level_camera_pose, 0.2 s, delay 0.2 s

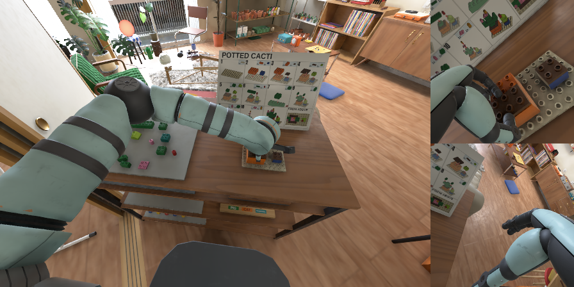R 410 120 252, -4 100 -7, 53 8 85, 81, tips 13 -10 103, 18 89 104, 3 90 105. L 145 448 310, 12 99 -12, -11 -11 -99, 17, tips 13 -18 91, 14 -59 92, 5 -38 53. Base. Head 7 43. Camera 497, -1 78 63, 100 2 0
R602530313496600493553508585081t500500500i500500500m500500500 L536612328512599488489489401017t500500500i500500500m500500500 B500500500 E500500

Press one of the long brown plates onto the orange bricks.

L536610328504600495487496401023t500503500i499494500m500501504
